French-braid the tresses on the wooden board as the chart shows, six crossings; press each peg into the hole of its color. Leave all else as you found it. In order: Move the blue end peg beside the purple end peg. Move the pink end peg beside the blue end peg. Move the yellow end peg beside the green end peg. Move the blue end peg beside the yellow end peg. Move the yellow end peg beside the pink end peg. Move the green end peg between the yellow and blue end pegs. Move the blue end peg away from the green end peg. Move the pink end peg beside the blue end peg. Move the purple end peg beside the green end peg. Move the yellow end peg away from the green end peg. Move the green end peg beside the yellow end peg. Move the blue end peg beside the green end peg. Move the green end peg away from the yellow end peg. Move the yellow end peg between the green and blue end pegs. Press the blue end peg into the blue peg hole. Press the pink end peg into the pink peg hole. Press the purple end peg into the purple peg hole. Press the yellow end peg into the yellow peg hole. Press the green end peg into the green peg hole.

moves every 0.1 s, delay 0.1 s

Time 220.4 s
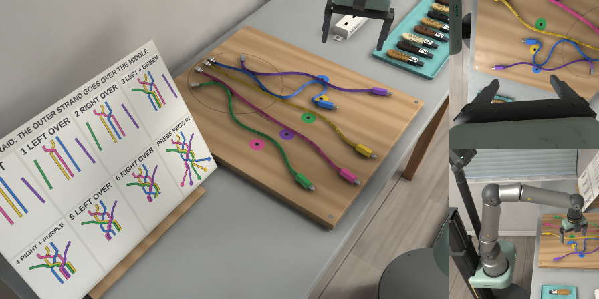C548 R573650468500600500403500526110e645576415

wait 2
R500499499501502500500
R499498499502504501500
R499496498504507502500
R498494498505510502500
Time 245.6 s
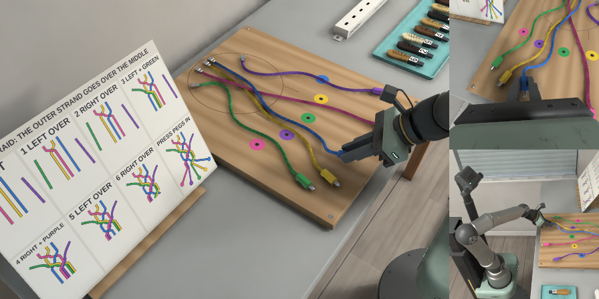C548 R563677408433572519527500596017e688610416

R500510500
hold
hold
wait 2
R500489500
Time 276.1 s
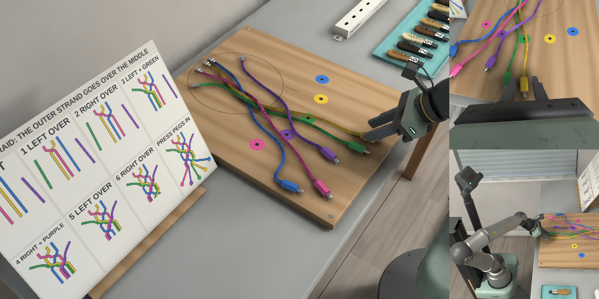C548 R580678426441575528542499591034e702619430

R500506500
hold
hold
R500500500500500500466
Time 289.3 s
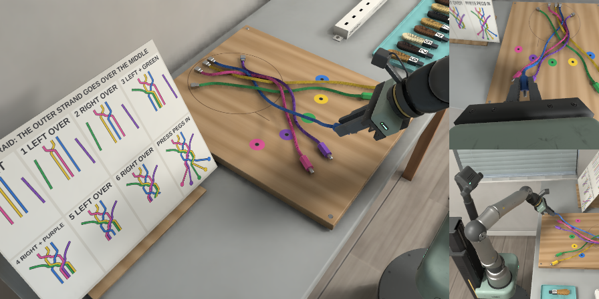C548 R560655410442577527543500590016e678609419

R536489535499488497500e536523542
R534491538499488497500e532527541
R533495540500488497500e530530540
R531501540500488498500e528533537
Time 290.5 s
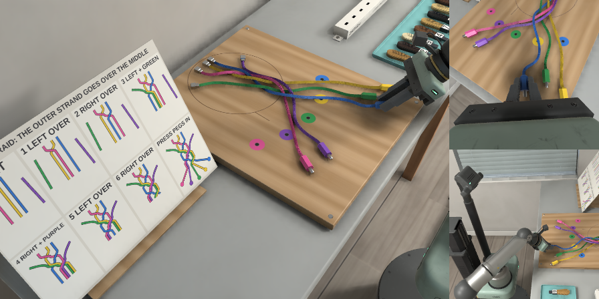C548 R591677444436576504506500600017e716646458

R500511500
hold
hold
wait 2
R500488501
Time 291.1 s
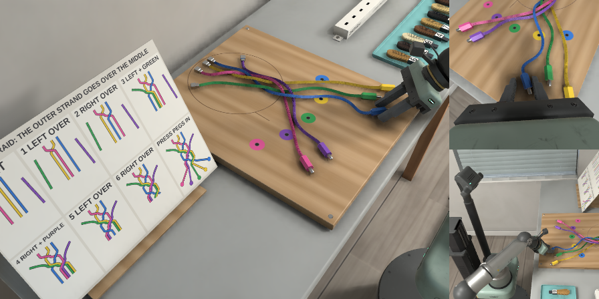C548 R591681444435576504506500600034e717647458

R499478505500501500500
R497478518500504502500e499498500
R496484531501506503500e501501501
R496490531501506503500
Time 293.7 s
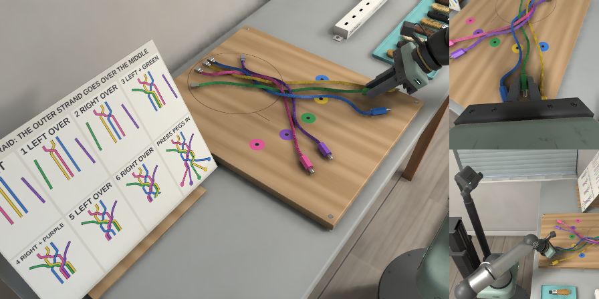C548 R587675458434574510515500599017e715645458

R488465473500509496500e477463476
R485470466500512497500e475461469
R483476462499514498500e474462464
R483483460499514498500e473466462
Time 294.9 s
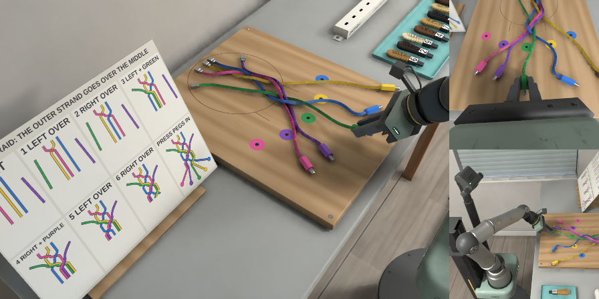C548 R573675424444574536554500584017e692614426

R500510500
R500503500
hold
hold
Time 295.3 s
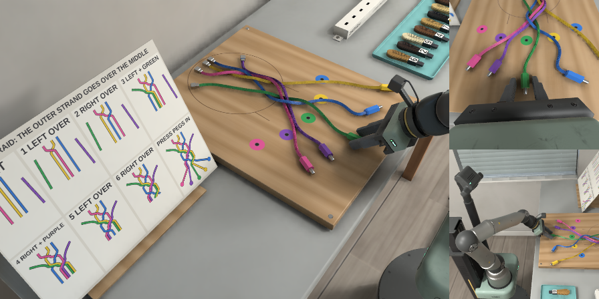C548 R573681424443574537554499584034e691613424

hold
R501489501
R503479504500499500500
R509480514500494500500e520514522
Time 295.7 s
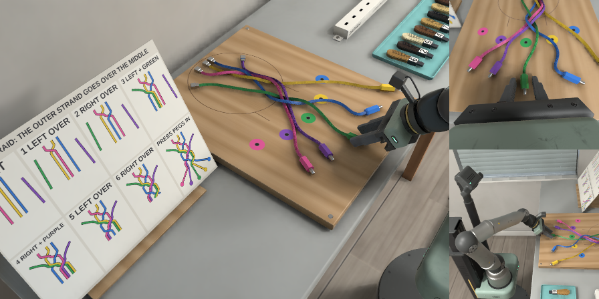C548 R574677424443574536553500585034e692613425

R516486526500490500500e531524533
R522492534499488500500e537532538
R524497537500486500500e537538539
R524499538500486500500e534543539
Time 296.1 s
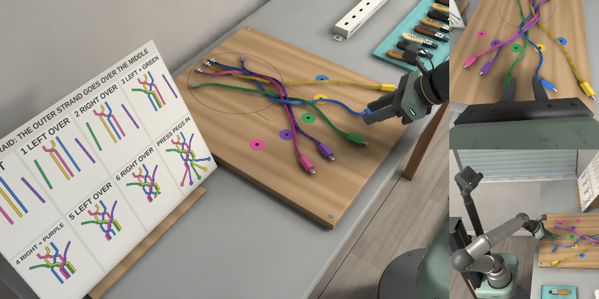C548 R582672436438574527539500592034e704623437

R524499537500487500500e529546537
R525498538500487499500e525548535
R525498537500487499500e521549531
R523499535500487500500e516546525
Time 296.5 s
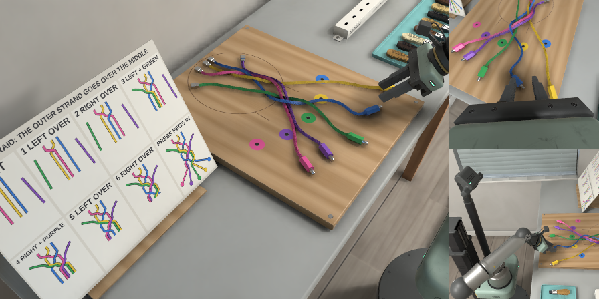C548 R593671453434574512519500598034e718644454

R521499532500488500500e511540520
R516499525500491499500e506528514
R511499516501494500500e503518509
R505500508
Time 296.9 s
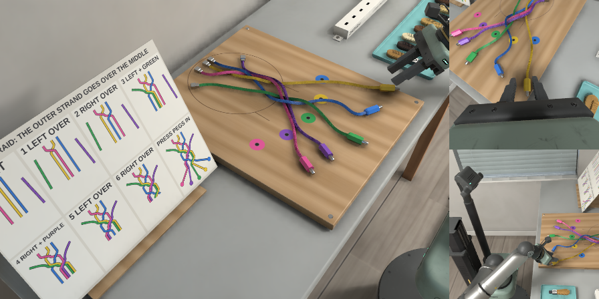C548 R601671465433574501502501600034e724662464

R501500502500500500500
R500500500
hold
R499501500
R497506499500504499500
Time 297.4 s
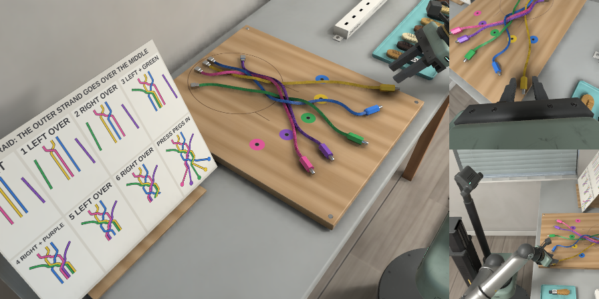C548 R602671466433574501501500600034e724664465

R495513499501508499500
R496517499501508500500
R498517500500506500500
R499514500e502501498
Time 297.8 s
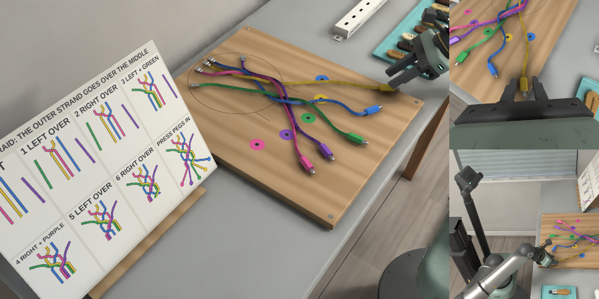C548 R600676466434574507510500599034e725660461

R499511500e501505502
R500506500
hold
hold
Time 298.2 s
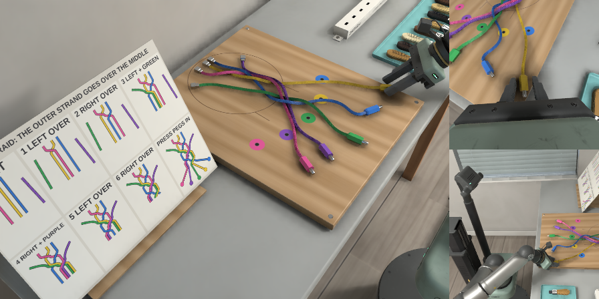C548 R600681466434575509513500599034e726661461

R500500500500500500466
hold
hold
hold
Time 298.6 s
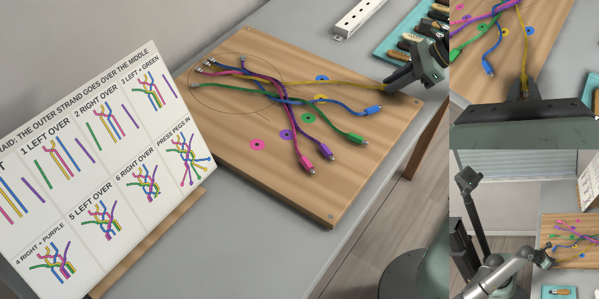C548 R600681466434575509513500599017e726661461

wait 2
R499489498500501499500
R498476495500501498500
R495468488499502497500e486476496
R491463481499504496500e481468493
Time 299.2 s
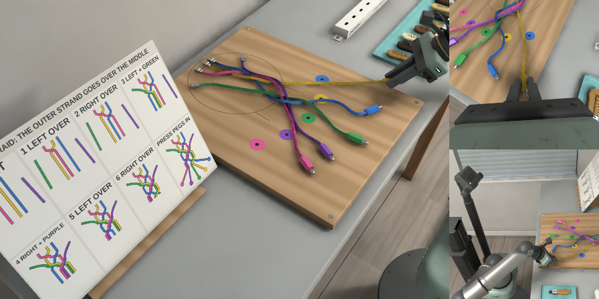C548 R599674465435576509514500599017e724657460

R487465473500506496500e478461486
R484471466500507497500e478460481
R481477462499507498500e477461478
R479483461499508498500e476464476
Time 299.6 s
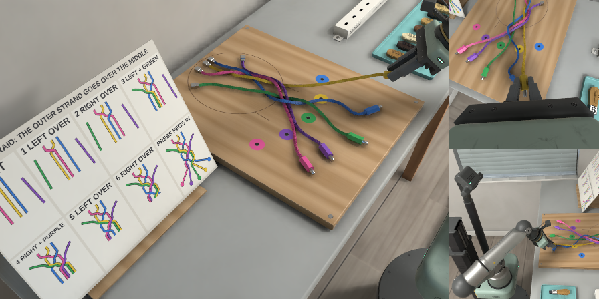C548 R594661454440579514522499598017e715641454

R480494460499508499500e477468475
R481507461500508500500e482474476
R487525471500506502500e492485482
R494539482501503504500e502495489
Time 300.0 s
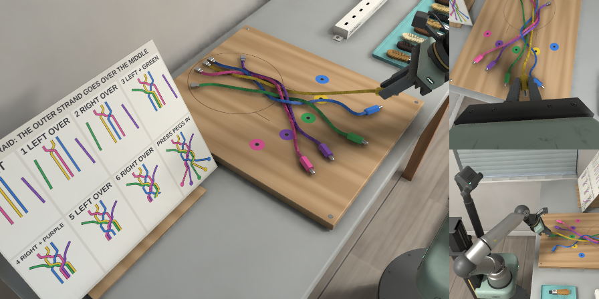C548 R584659434444580522535499594017e705626443

R500542493501501505500e508501493
R502540498501500505500e510502494
R502530501501499503500e506501496
R501519500501499501517e501499497
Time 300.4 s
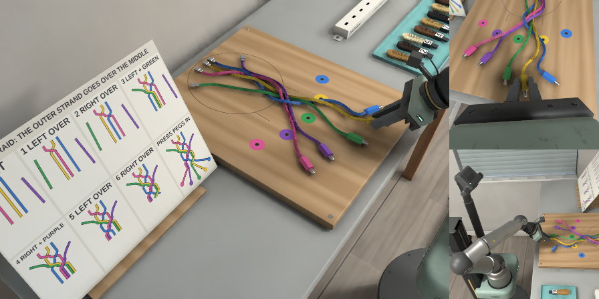C548 R584677431439576524537500593017e707625439

R500510500500500500500
hold
hold
hold
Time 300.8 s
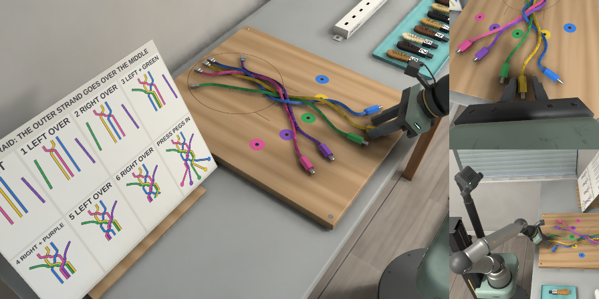C548 R584681432439575524537500593034e707625438

hold
R500498500
R500491500e500492500
R500483500e500483500
R500477500e500479500
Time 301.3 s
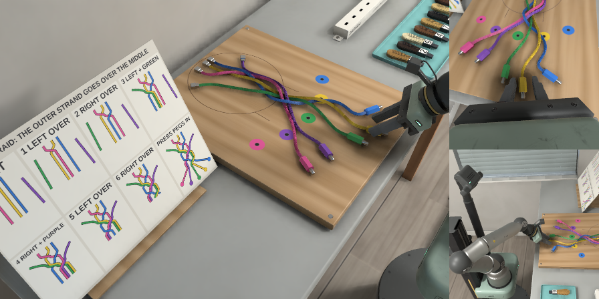C548 R584678432439576524537500593034e707624438

R500474500e500480501
R500477500e500480501
R500481500e500479500
R500483500e500479499
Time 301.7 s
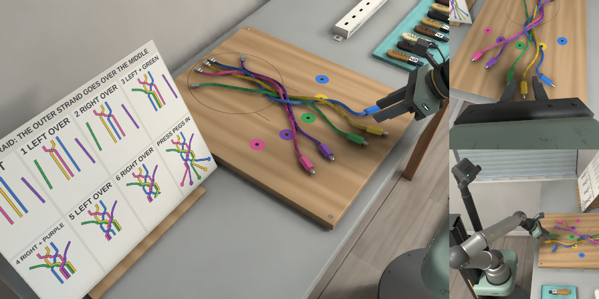C548 R584667432439576524537500593034e708614438

R500488500e499481499
hold
hold
hold
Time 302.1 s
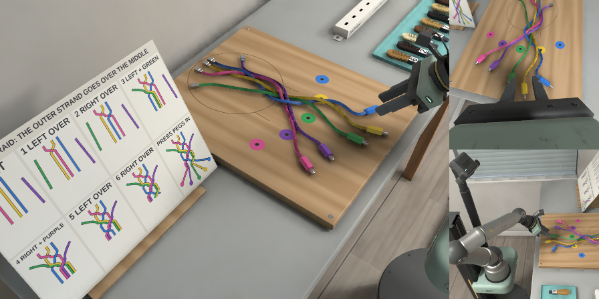C548 R584663432439576524537500593034e707607438

hold
hold
R500500504500495489500
R500500508501490478500
R500501509501488474500e463490514
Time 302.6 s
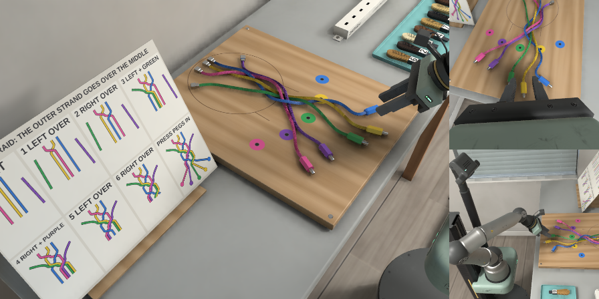C548 R584663432443579522534498594034e705607440

R502501508500487474500e460489509
R501502509500487473500e458486501
R502503508501488473500e456485493
R502505509501488474500e455485488
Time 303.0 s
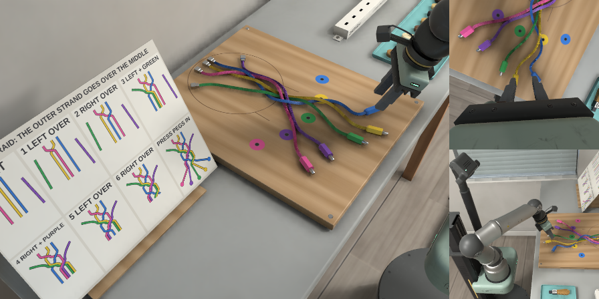C548 R585664436476596514511488599034e688602444

R502506510501488474500e454486484
R502507510501487474500e451488482
R502507509501487474500e451490480
R502507510502489476500e455497491
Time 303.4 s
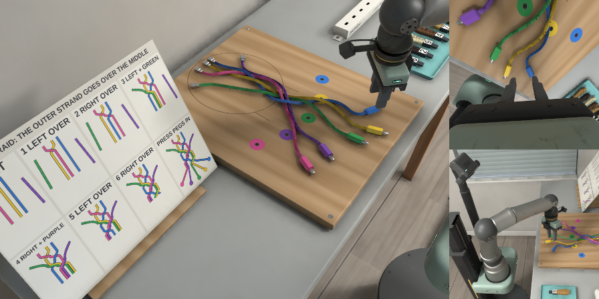C548 R586666440509599514490487599034e667596438

R501507509502490478500e460506507
R501508509501490479500e462512516
R501508508501490478500e462517521
R501506507501492483500e470515518
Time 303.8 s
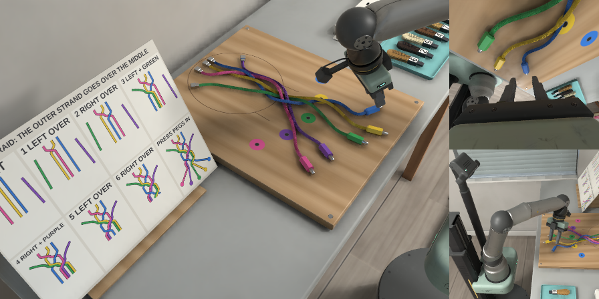C548 R586669444544588520467495594034e649598439

R500503503500496492500e487507508
hold
hold
hold
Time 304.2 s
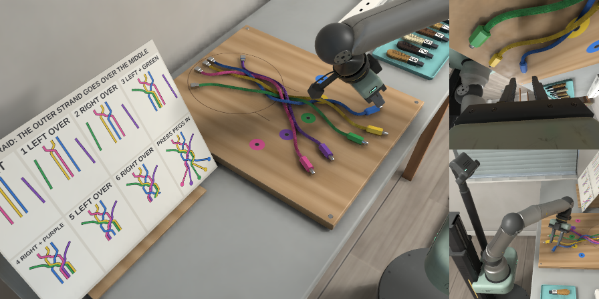C548 R587671446555580524460501592034e641602444

R500511500503500495500
R500522501505500491500
R500524501504500493500
R501518500
